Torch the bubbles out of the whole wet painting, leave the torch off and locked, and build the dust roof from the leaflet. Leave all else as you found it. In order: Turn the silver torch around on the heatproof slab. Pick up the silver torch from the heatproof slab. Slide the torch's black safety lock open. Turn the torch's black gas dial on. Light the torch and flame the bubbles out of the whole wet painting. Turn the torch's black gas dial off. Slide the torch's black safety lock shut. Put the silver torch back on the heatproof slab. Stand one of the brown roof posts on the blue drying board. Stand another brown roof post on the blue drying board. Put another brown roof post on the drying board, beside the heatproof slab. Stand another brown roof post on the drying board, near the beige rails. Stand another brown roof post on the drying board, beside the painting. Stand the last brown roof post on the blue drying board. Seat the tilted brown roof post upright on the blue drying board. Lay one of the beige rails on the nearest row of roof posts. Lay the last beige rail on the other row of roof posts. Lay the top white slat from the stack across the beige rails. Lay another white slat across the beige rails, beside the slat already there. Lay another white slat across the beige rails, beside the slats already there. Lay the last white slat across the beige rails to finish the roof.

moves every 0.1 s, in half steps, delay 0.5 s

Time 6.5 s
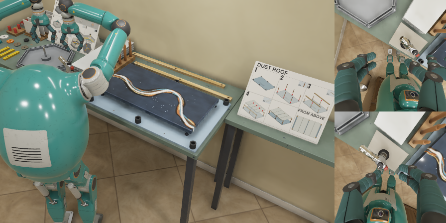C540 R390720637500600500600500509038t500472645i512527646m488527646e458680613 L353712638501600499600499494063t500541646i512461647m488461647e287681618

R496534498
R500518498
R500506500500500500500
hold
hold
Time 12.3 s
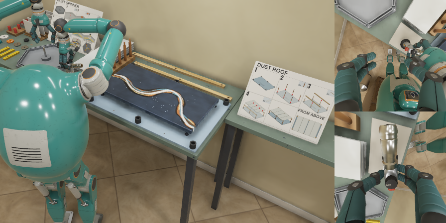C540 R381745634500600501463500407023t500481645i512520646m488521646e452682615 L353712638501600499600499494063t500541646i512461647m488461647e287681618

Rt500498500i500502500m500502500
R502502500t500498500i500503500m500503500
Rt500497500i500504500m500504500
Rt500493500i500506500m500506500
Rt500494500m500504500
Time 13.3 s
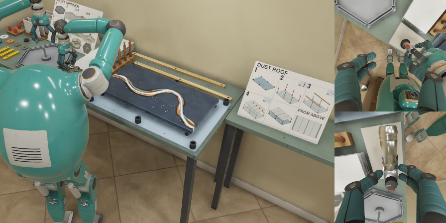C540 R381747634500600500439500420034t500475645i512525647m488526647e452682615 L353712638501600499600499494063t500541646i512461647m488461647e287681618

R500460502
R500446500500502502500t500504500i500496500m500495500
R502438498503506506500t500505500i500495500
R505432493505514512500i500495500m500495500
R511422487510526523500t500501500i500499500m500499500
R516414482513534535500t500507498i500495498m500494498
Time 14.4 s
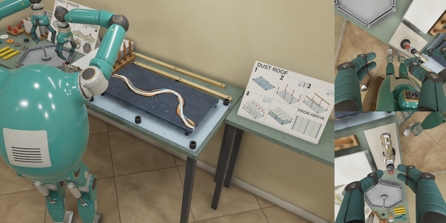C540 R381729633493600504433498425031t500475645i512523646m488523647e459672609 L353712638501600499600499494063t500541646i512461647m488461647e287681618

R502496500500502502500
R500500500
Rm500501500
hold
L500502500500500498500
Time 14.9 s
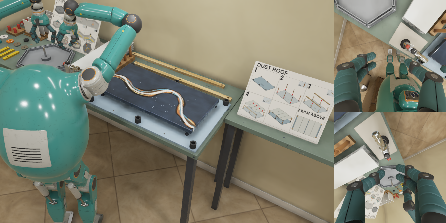C540 R384711629470593520418485445023t500480645i512520646m488520646e473667599 L353712638501600499600499494063t500541646i512461647m488461647e287681618

L504508500498498496500
L506516497495494492500
L510524495493492487500
L511530493490490481500e478538502
Re500496498 L513536493486486477500e476546502
L515540490484482475500e470550497
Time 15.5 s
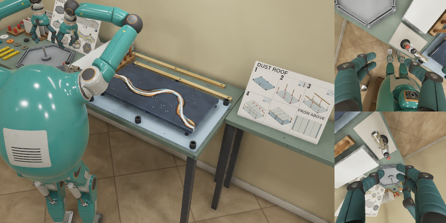C540 R384710629469593521417484447025t500478645i512521647m488521647e474667599 L353712638502600499600498494063t500541646i512461647m488461647e287681618

L517538486481480472500e465552491
L517540484479476468500e461560488
L517540484477472468500e458564484
L517534484475470466500e458564478
L515530485471466467500e455564470
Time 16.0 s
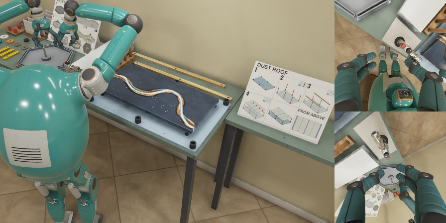C540 R384710629469593521417484447025t500478645i512521647m488521647e474667599 L356719637515598491599485504063t500541646i512461647m488461647e282689618

L511526485469464467500e454564464
L507522485467462467500e452562459
L505516487467462467500e451558453
L501512492465460467500e453554448
L495508494465460469500e456546444
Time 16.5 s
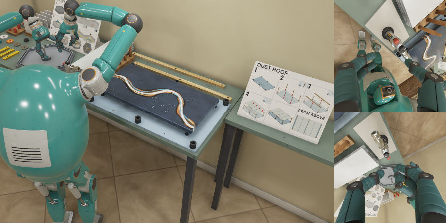C540 R384710629469593521417484447025t500478645i512521647m488521647e474666599 L362729632546586480586461532063t500541646i512461647m488461647e272705614

L491508495465460471500e458542442
L488502497465462473500e462534441
L486504499466466477500e466528445
L484502502470468479500e471520447
L482504504472468481500e473518448
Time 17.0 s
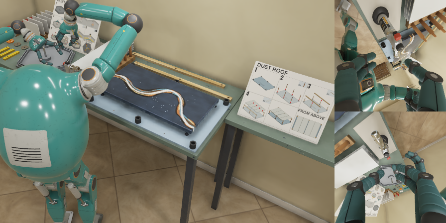C540 R384710629469593521417484446025t500478645i512521647m488521647e474666599 L364733629577560480554456572063t500541646i512461647m488461647e259721603

L482502504474472482500
L482502502476476484500
L484500504481480486500
L486500503483484490500
L490502501487486491500
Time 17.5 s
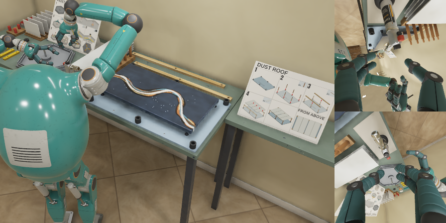C540 R384710629469593521417484446025t500478645i512521647m488521647e474666599 L362733629592538493519473594063t500541646i512461647m488461647e249729587

L492502501491490495500
Le497506492
L498500500498498498500
L500500500
hold
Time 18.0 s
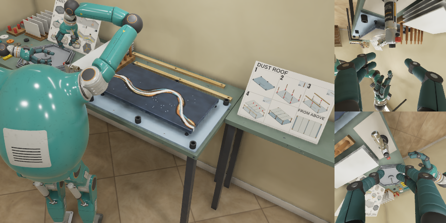C540 R384710629469593521417484447025t500478645i512521647m488521647e474666599 L357734630597524509493493600063t500541646i512461647m488461647e244731577

hold
L502510500
L506520501
L508532501
L510540501500500498500
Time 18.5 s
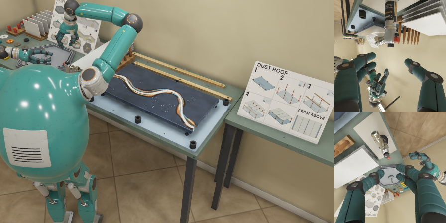C540 R384710629469593521417484447025t500478645i512521647m488521647e474666599 L355734630597520514486500599063t500541646i512461647m488461647e243732574

L510546501
L510546501500500498500
L510546503
L512546503
L512544501502500498500
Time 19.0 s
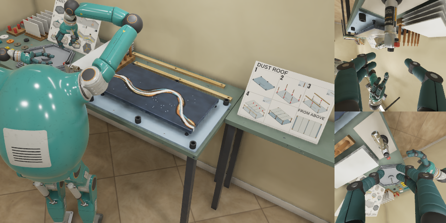C540 R384710629469593521417484447025t500478645i512521647m488521647e474666599 L357738630597520513486500599063t500541646i512461647m488461647e244734574

L510544501
L508536501
L506524499
L502512500500500500500
hold
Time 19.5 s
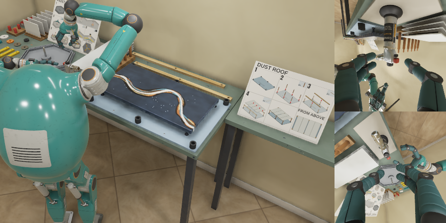C540 R384710629469593521417484447025t500478645i512521647m488521647e474666599 L360750631597519513486500599063t500541646i512461647m488461647e247743574

hold
L500500500
hold
hold
hold
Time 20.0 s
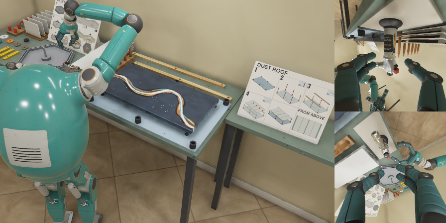C540 R384710629469593521417484447025t500478645i512521647m488521647e474666599 L361758631598518513486500599063t500541646i512461647m488461647e250749573

L512502501500500498500
L524506504500500496500
L535508505500500496500
L541510504499500494500
L545510504501502494500
L545510504501502494500
L536508502
L528508501500500498500
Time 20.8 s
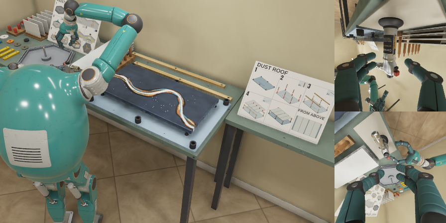C540 R384710629469593521417484447025t500478645i512521647m488521647e474666599 L364759631598516513486500599063t500541646i512461647m488461647e252751574

hold
hold
L500500500
hold
hold
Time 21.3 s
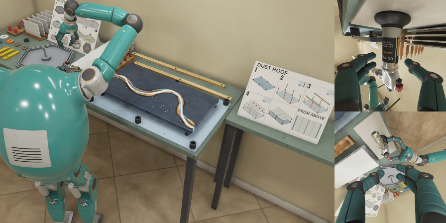C540 R384710629469593521417484447025t500478645i512521647m488521647e474666599 L376761632599511512487500599063t500541646i512461647m488461647e259757579

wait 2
Lt500495500i500505500m500505500
L498500500
Lt500495500i500505500m500505500
Lt500495500i500505500m500505500
Lt500495500i500505500m500505500
Lt500494500i500505500m500505500
Lt500494500i500505500m500505500
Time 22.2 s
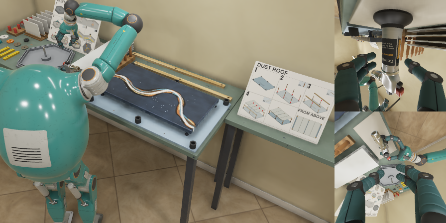C540 R384710629469593521417484447025t500478645i512521647m488521647e474666599 L377762633599511512487500599063t500541646i512461647m488461647e260758580

Lt500494500i500505500m500505500
Lt500494500i500505500m500505500
Lt500494500i500505500m500505500
L500500500500500498500t500499500i500505500m500505500
Lt500493498i500505499m500505499
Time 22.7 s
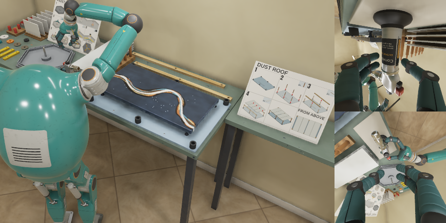C540 R384710629469593521417484447025t500478645i512521647m488521647e474666599 L377762633599511512487500599048t500533646i512468647m488468647e260758580

Lt500480493i500514496m500514496
Lt500469486i500522492m500522492
Lt500467484i500524490m500524490
Li500526490m500526490
hold
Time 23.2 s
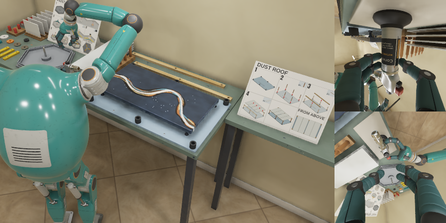C540 R384710629469593521417484447025t500478645i512521647m488521647e474666599 L377762633599510512487500599036t500527646i512474647m488474647e260759580

hold
hold
hold
L500488500
L500476500
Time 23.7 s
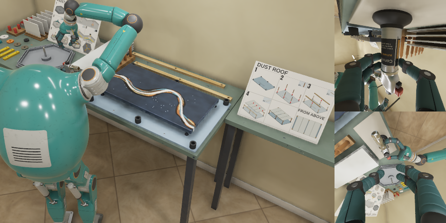C540 R384710629469593521417484447025t500478645i512521647m488521647e474666599 L377762633599510513487501599032t500524645i512475647m488475647e260759580

L498460502502498504500
L496448504505498510500
L495436513514498519500
L492430519521496528500e473368557
L490430521521494532500e481362548
L490436521519494530500e491382535
L493454515514496523500
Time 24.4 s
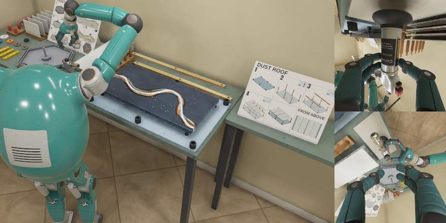C540 R384710629469593521417484447025t500478645i512521647m488521647e474666599 L377755633598512513487499599032t500524645i512475647m488475647e259755582

L497470508509498513500
L498486504505498506500
hold
hold
L500500500
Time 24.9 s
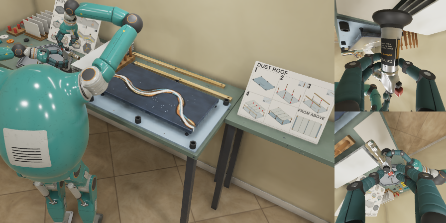C540 R384710629469593521417484447025t500478645i512521647m488521647e474666599 L374739638592533521486478597032t500524645i512475647m488475647e253723595

hold
B499499500
B498496499
B496493498
B495490498
B493487498
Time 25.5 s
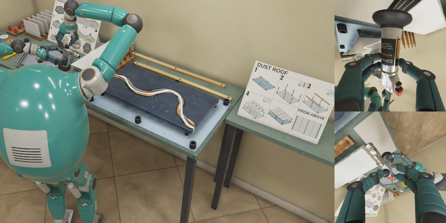C540 R384710629469593521417484447025t500478645i512521647m488521647e474666599 L374736639590537523486475596032t500524645i512475647m488475647e253718596

B492484497
B491482496
B489479496
B487477496
B486475495
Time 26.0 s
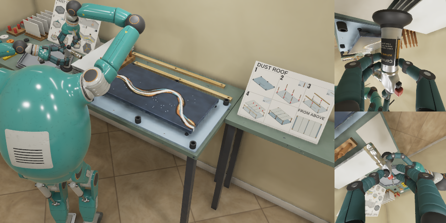C540 R388710627469593521417484447025t500478645i512521647m488521647e477666597 L378736637590536522486475596032t500524645i512475647m488475647e256718595

B486473494
B485470494
B483468494
B482467494
B482466493
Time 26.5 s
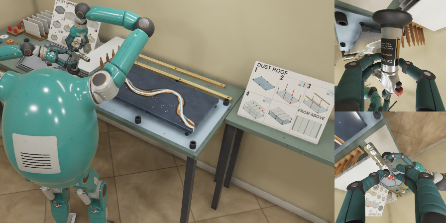C540 R400710620469593522416484448025t500478645i512521647m488521647e488666589 L390736630591536521488475596032t500524645i512475647m488475647e267718590

B481464493
B480463493
B480462493
B479461492
B479461492
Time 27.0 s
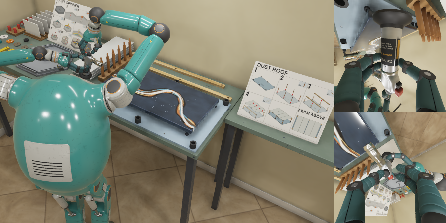C540 R417710611470593522415484450025t500478645i512521647m488521647e505666577 L407736621591537519490475596032t500524645i512475647m488475647e284718583

B479461492
B479461492
B479461492
B480462493
B480462493
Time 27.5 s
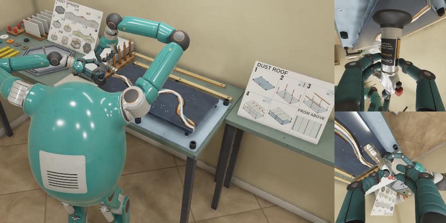C540 R438710597470593523414484452025t500478645i512521647m488521647e526666561 L429736608592536517492475596032t500524645i512475647m488475647e305718573

Lt500469486m500526490 B480463493
B480463492
B481464493
B482466493
B483467494
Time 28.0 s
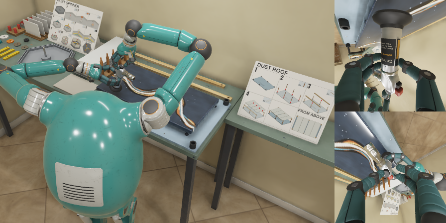C540 R463710581471593524412484455025t500478645i512521647m488521647e547666543 L454736592592537514496475597032t500524645i512475647m488475647e327718562

B484469494
B485472494
B485474494
B487475495
B488478496
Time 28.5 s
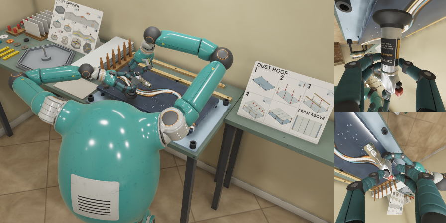C540 R483710567472593525411484458025t500478645i512521647m488521647e566666527 L475736578592537511498475597032t500524645i512475647m488475647e347718552

B490481497
B491483497
B493485497
B494488497
B495491498
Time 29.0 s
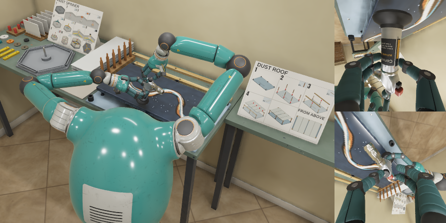C540 R498710555472593525410484459025t500478645i512521647m488521647e581666514 L490736567593536509500475597032t500524645i512475647m488475647e362718543

B497495499
B499498500
hold
hold
hold
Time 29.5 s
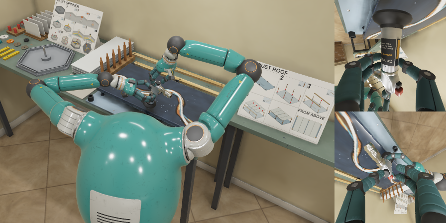C540 R507710549472593526410484460025t500478645i512521647m488521647e589666506 L498736561593537508501475597032t500524645i512475647m488475647e371718538

hold
R495498511
R489496527
R482496544500498498500
R477496552
